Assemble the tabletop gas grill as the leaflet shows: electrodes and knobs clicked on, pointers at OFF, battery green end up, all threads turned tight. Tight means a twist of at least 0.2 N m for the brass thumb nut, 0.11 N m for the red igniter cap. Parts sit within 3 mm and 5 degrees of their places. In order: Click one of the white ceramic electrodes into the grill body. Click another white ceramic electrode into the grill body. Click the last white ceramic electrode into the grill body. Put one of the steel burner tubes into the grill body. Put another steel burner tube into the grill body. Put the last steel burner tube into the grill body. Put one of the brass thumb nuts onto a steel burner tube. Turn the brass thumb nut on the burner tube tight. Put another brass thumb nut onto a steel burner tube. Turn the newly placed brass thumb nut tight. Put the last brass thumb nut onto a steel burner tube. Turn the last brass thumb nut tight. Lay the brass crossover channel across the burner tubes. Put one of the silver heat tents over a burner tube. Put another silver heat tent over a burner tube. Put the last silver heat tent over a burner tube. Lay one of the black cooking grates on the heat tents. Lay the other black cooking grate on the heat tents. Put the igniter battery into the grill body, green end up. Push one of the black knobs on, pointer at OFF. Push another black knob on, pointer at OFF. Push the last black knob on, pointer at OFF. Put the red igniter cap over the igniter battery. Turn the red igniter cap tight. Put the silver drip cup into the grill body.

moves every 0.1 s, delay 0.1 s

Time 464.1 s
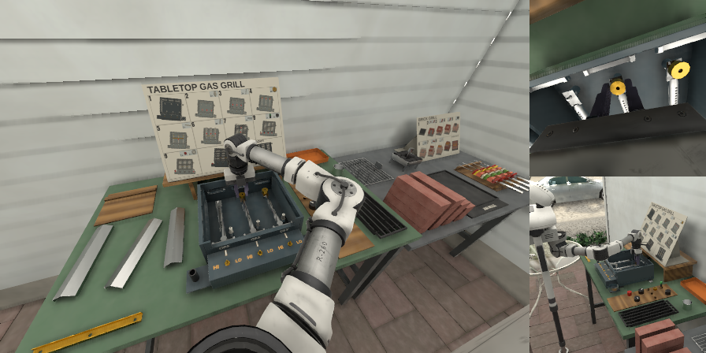C538 R476630384500600500599500515026e543574323 E481538

R500503499499562501500
R500503499499562501500
R500503499500562501500
R500503499500562500500
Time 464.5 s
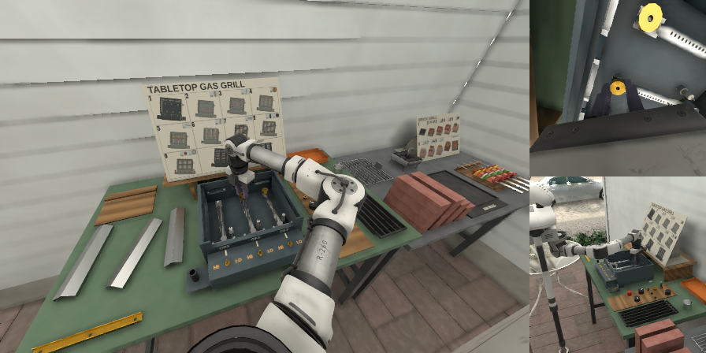C538 R476630384500600500574500433026e543572323 E481538

R500503499500562501500
R500503499500561501500e502500499
R500503499500552500500
R500503499500540500500
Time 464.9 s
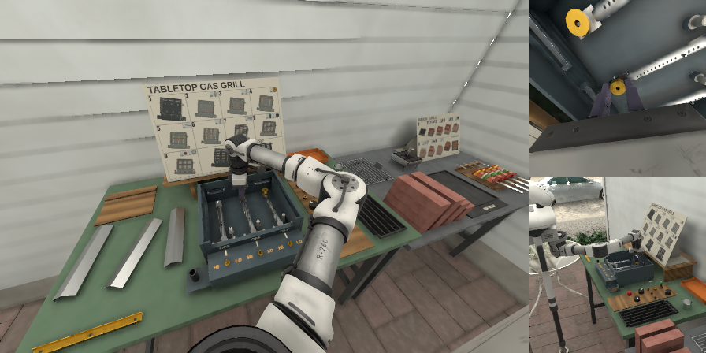C538 R476630384500600500495500400026e544571323 E481538

R500503499500522500500
R500503499500509500500
hold
hold
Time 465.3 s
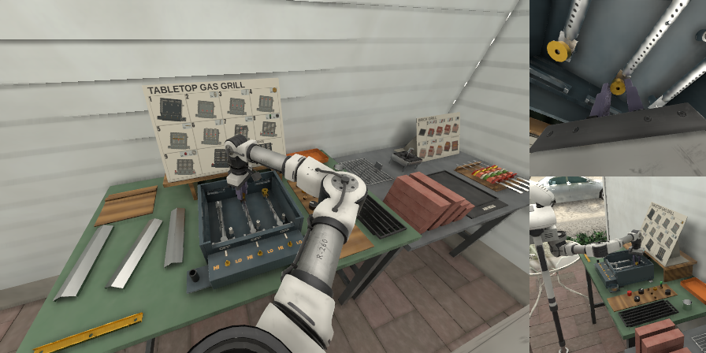C538 R476631383500600500459500409026e543571323 E481538

R500503499500500500510
hold
hold
hold
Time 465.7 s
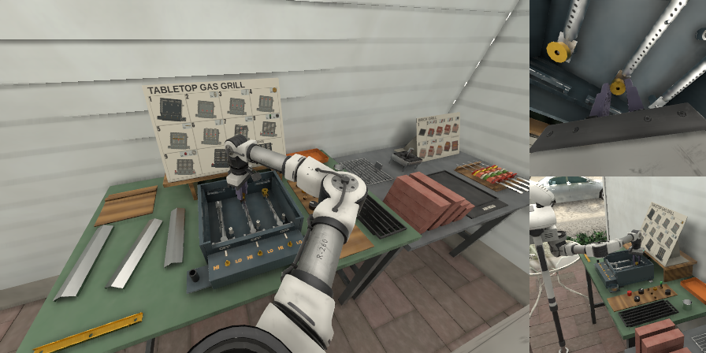C538 R476631383500600500459500409033e543571323 E481538

R500500500500498500500
R499498501500490500500
R499497501500479500500
R499498500500463500500
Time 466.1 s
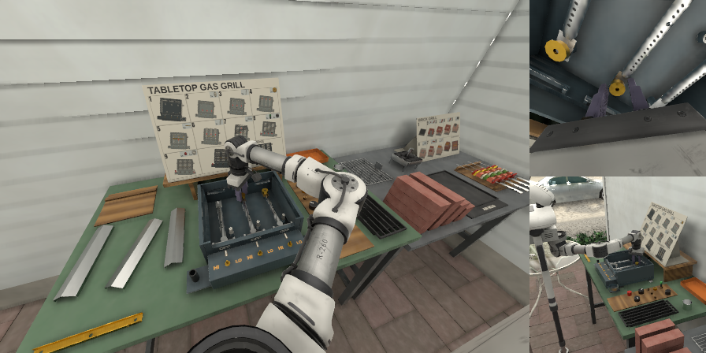C538 R476631383500600500464500407036e543571323 E481538

R500499500500448500500
R500500500500441500500
R500500501500440500500
R500500500500440500500
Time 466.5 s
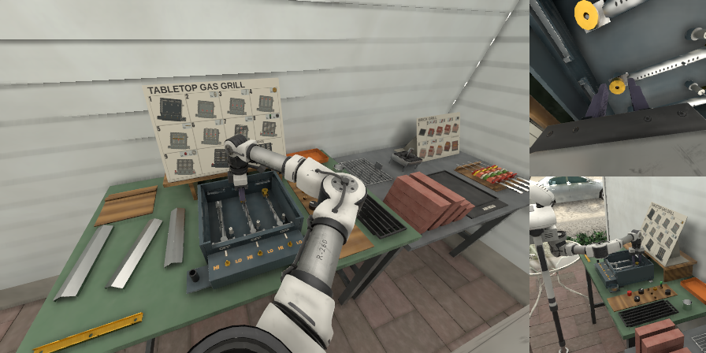C538 R476631383499600500530500405036e543572323 E481538

R500500500500440500500e501507500
R500500500500440499500
R500501500500439499500
R500500500500439500500
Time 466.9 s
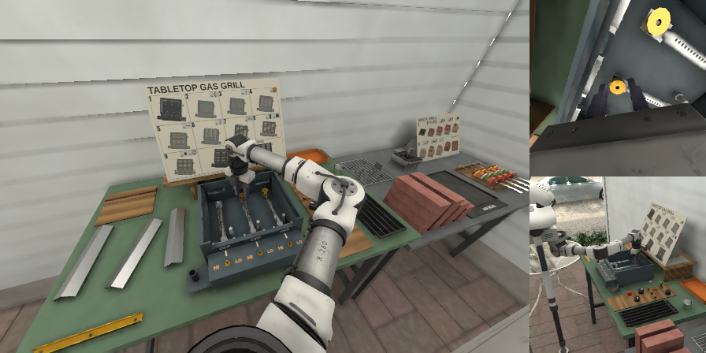C538 R476631383500600499592500461036e543574323 E481538

R500500500500440500500
R500500500500440500500
R500500500500440500500
R500500500500440500500e501507500
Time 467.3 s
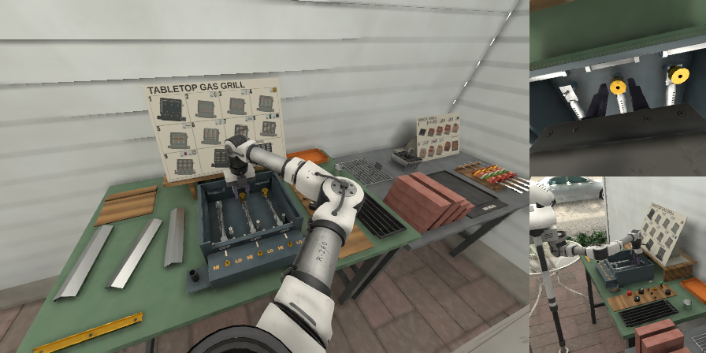C538 R476631383500600500589500546036e543575323 E481538

R500500500500439500500
R500501500500439500500
R500500500500440500500
R500500500500440500500
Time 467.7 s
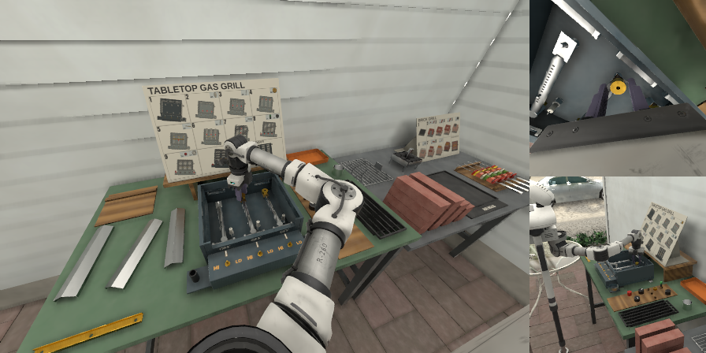C538 R476631383500600500522500598036e544577323 E481538

R500500500500440500500
R500500500500440500500
R500500500500442500500
R500500500500454499500e499504501
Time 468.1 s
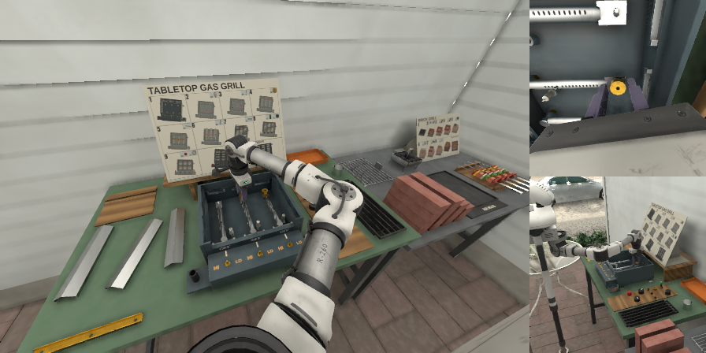C538 R476631383499600500440500580036e544577323 E481538

R500500500500469499464
R500500500500484500500
R500500500
hold
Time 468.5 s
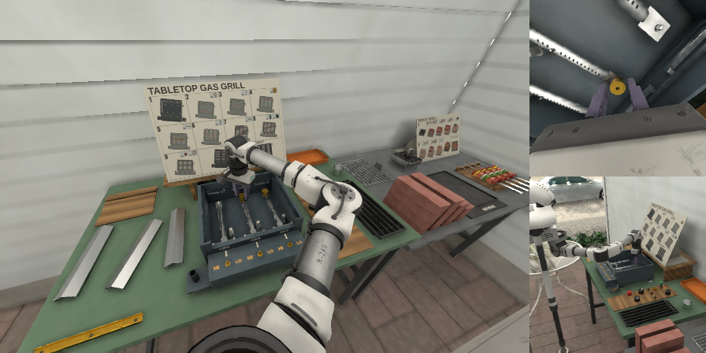C538 R476631383500600500409500541036e544579323 E481538

hold
hold
R500500500500501500500
R500500500500510500500
R500500500500521500500
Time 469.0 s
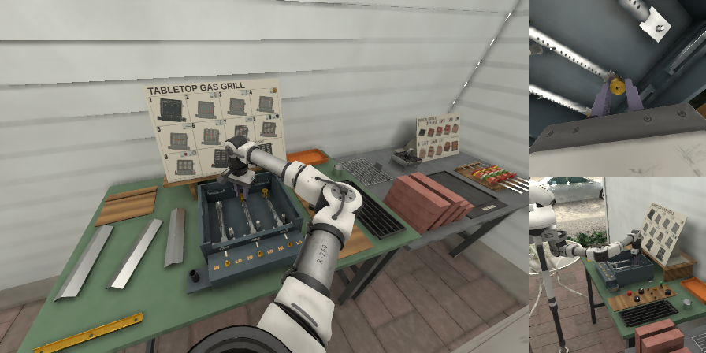C538 R476631383500600500409500541026e544579323 E481538

R500500500500538500500
R500500500500552500500
R500500500500559500500
R500500500500560500500
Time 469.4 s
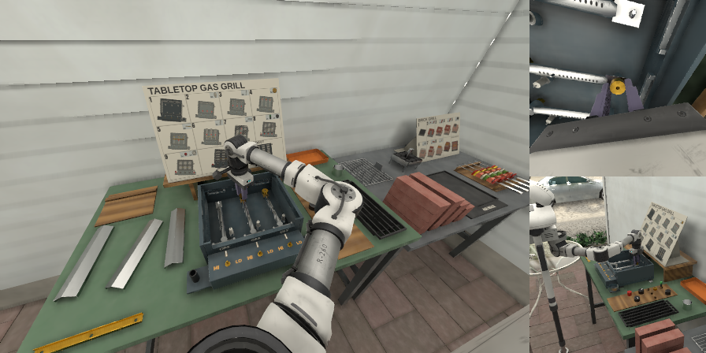C538 R476631383500600500440500580026e544578323 E481538

R500500500500560501500
R500500500500560501500
R500500500500560500500
R500500500500561500500
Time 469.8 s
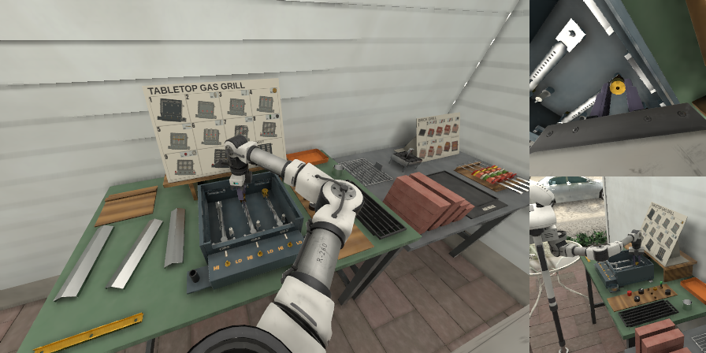C538 R476631383499600500523501597026e544577323 E481538

R500500499500561500500
R500500499500560500500
R500500499500560500500e501500499
R500500499500560500500
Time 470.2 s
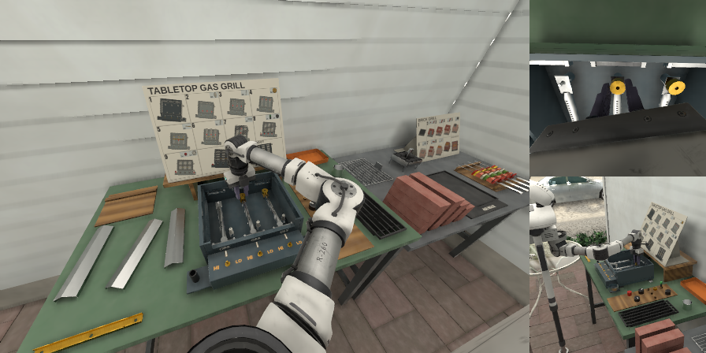C538 R476631383500600500589501545026e544575323 E481538

R500501499500560500500
R499501499500561500500
R499501499500561500500
R499501499500560500500
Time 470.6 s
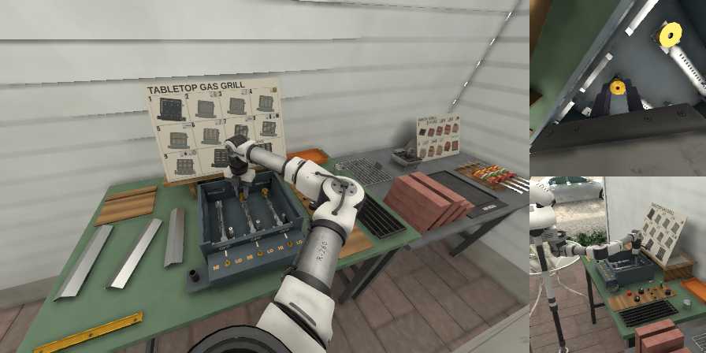C538 R476631384500600500592500461026e543574323 E481538

R499501499500560500500
R499501499500560501500
R499501499500560501500e500499500
R499501500500558500500
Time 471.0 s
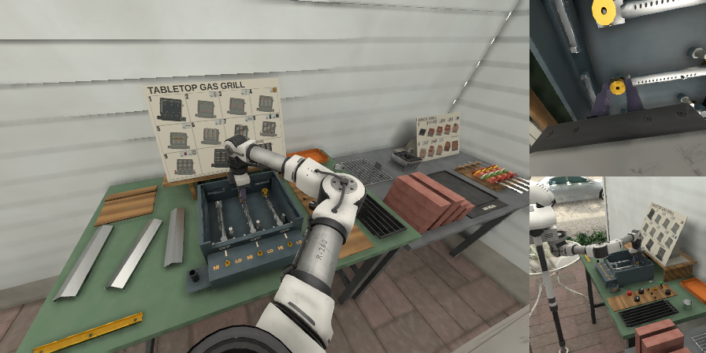C538 R476631383500600500529500404026e543572323 E481538

R499501500500546500500
R499501500500531500500
R499501500500516501500
hold
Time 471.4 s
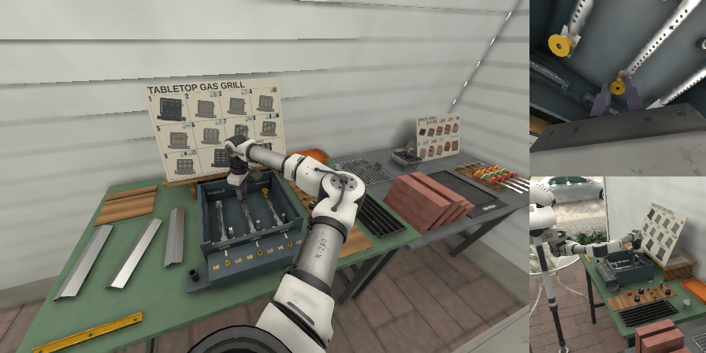C538 R476631383500600499464499407026e543570323 E481538

hold
R499501500500500500510
hold
hold
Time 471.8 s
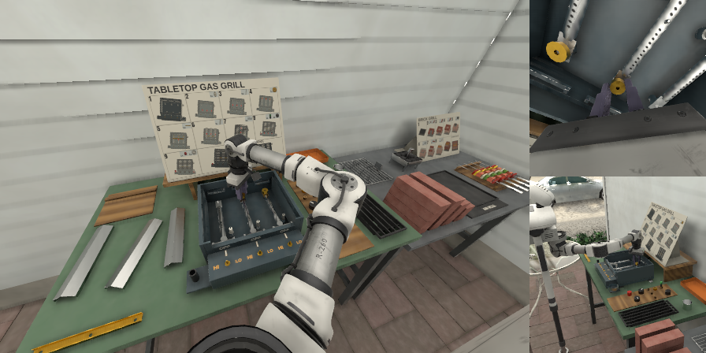C538 R476631383500600499458499409026e543570323 E481538

hold
R500499500500498500500
R501499500500490500500
R500500500500479500500
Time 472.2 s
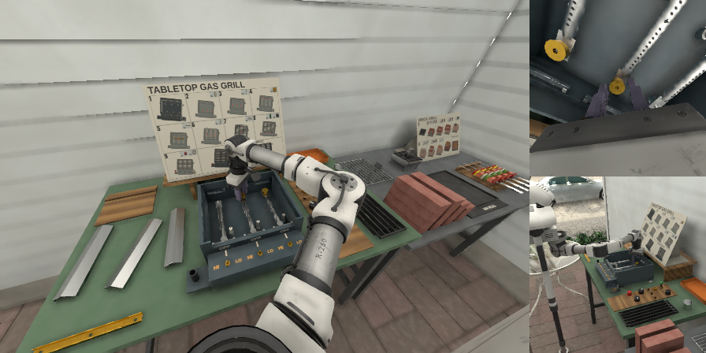C538 R476631383500600499461499408036e543570323 E481538

R500500500500462500500
R500500500500448500500
R500500500500441500500
R500500500500440500500
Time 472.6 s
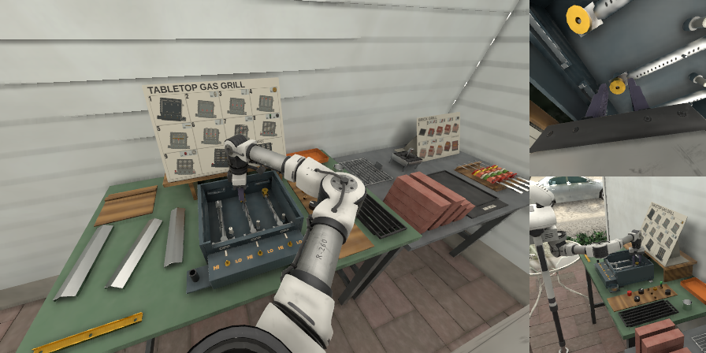C538 R476631383500600499519499402036e543571323 E481538

R500500500500440500500e501506500
R500500500500440500500
R500500500500440500500
R500500500500439500500
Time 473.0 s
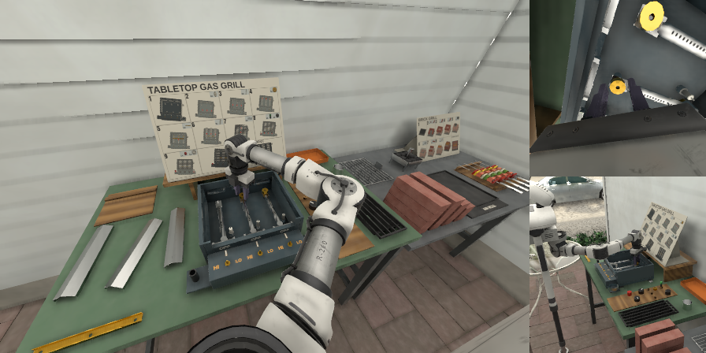C538 R476631383500600499587500451036e543573323 E481538

R500500500500439500500
R500500500500440500500
R500500500500440500500e501508500
R500500500500440500500
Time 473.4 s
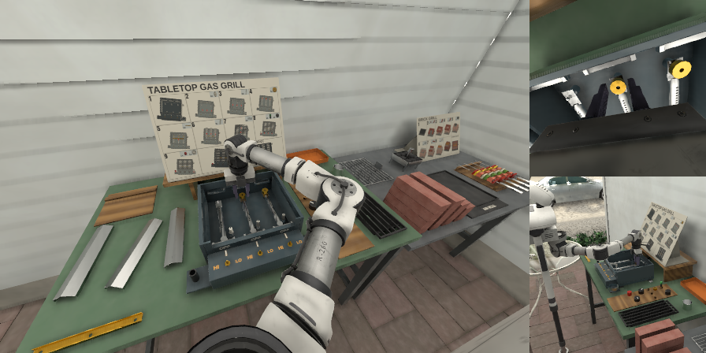C538 R476631383500600499593500536036e543574323 E481538

R500500500500440500500
R500500500500439500500
R500500500500439500500
R500500500500440500500
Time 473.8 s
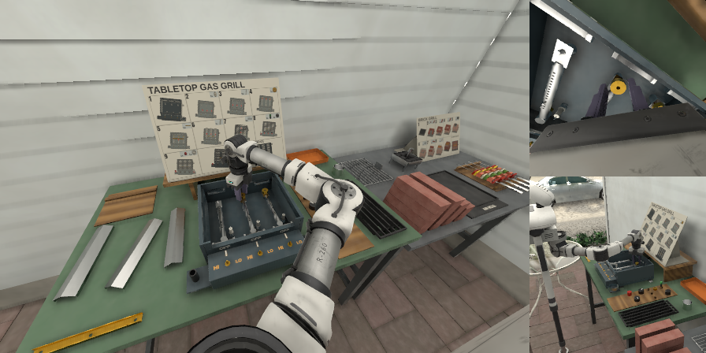C538 R476631383500600500532500595036e544577323 E481538

R500500500500440500500
R500500500500440500500
R500500500500440500500
R500500500500442500500
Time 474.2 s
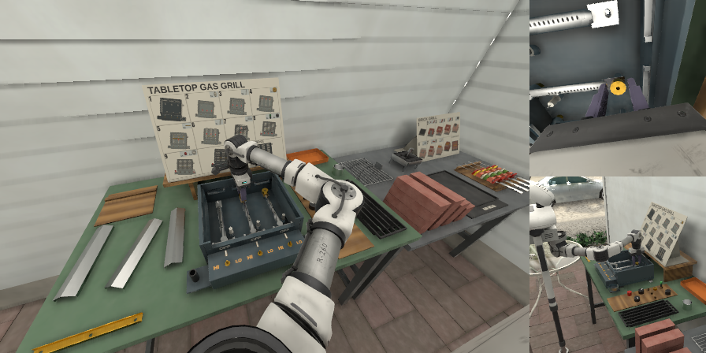C538 R476631383500600500449500586036e544577323 E481538

R500500500500454500500e499503501
R500500500500469500464
R500500500500484500500
hold
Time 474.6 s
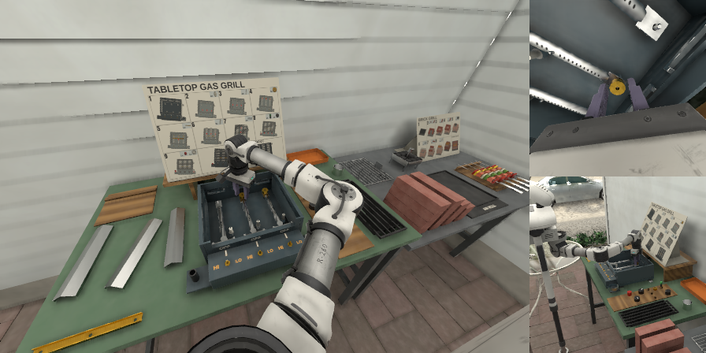C538 R476631383499600500410499543036e544578323 E481538

hold
hold
hold
R500500501500502500500
R500500501500510500500
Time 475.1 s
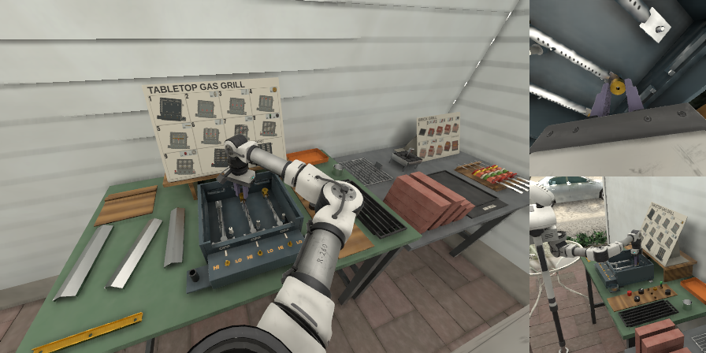C538 R476631383499600500409500541026e544578323 E481538

R500500501500521500500
R500500500500538500500
R500500500500552500500
R500500500500559500500
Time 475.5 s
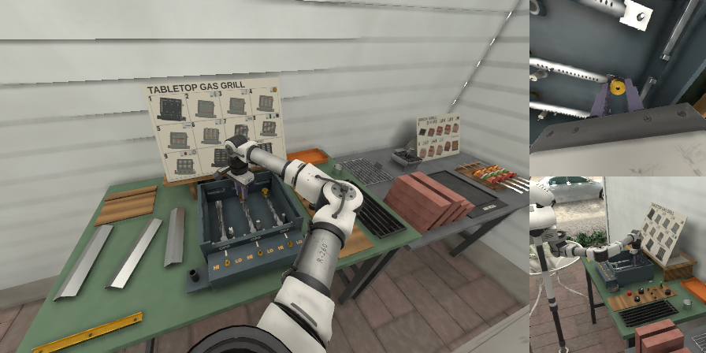C538 R476631383499600500432500573026e544577323 E481538

R500500500500560500500e500501500
R500500500500560500500
R500500500500560500500
R500500500500561500500
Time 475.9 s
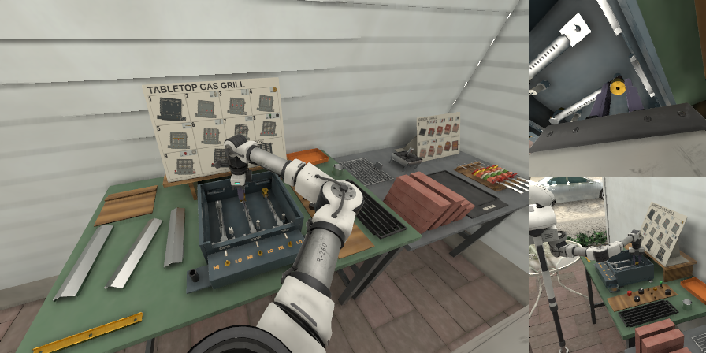C538 R476631383500600500512500599026e543577323 E481538

R500500499500561500500
R500500499500560500500
R500500499500560500500
R500500499500560500500
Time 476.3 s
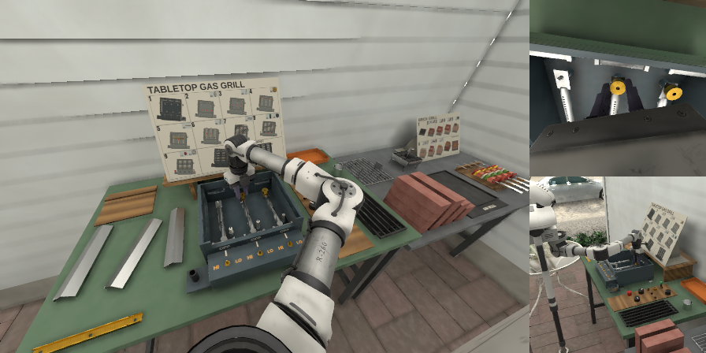C538 R476631384500600500584500555026e543575323 E481538

R500500499500560500500
R500500499500561500500e500500500
R500501499500561500500
R499501499500560500500
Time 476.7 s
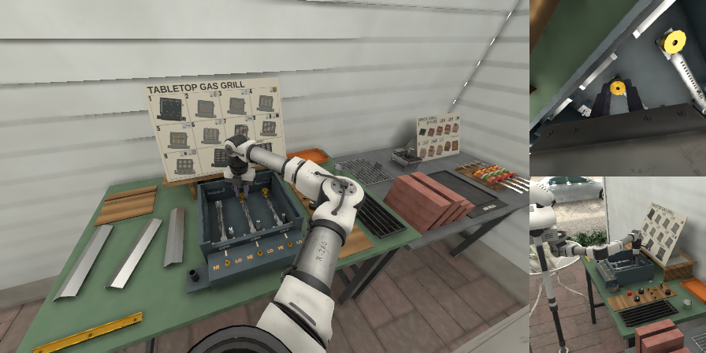C538 R476631384500600500596500471026e543574323 E481538

R499501499500560500500
R499501499500560500500
R499501499500560501500
R499501499500560501500
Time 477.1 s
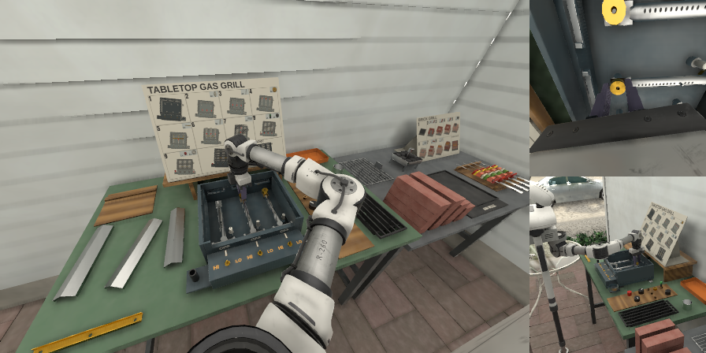C538 R476631384500600499539499408026e543573323 E481538

R499501499500558500500
R499501500500546500500
R498501500501531500500
R499501500501516500500
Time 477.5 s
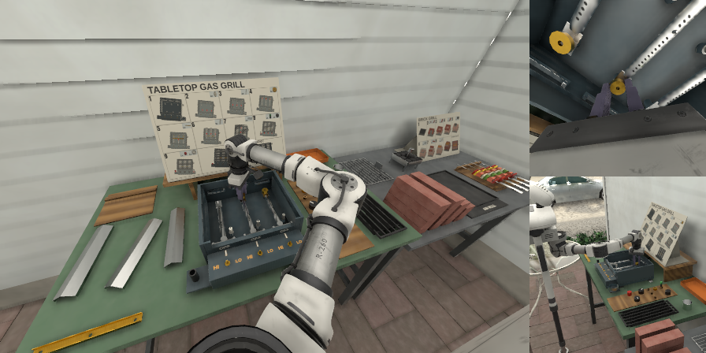C538 R476631383500600499468499405026e543570323 E481538

hold
hold
R499500500500500500510
hold
